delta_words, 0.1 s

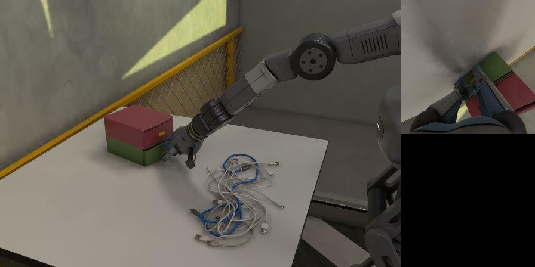R -82 551 1039, -54 73 42, -59 -69 43, 0, tips 0 21 112, 20 0 131, 0 24 131, -18 0 131. Camera 579, 0 42 91, 100 0 0

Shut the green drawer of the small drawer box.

R right 2 up 9 near 2 tipaway 0t500503496i500500500m500493499r500500500
